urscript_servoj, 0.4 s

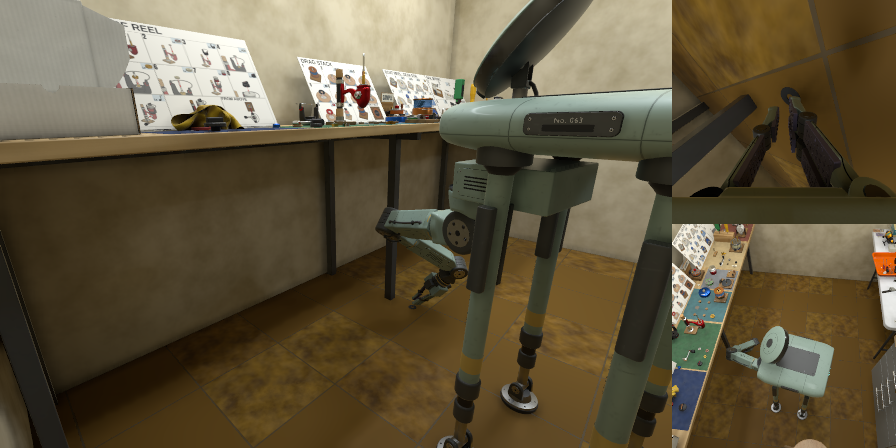R joints 6 80 127 99 136 86 -21, 631 -292 48, 60 21 -77, -80 29 -53, 12. Torso joints 116. Base. Camera -223 732 802, 78 -55 -30, -58 -81 -2
servoj([0.1050, 1.3973, 2.2228, 1.7224, 2.3698, 1.4930, -0.3582])
rq_move(229)
set_torso([0.116])
set_base([0.000, 0.000, 0.0000])

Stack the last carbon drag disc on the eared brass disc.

servoj([0.1932, 1.3233, 2.3232, 1.7318, 2.6262, 1.6846, -0.7583])
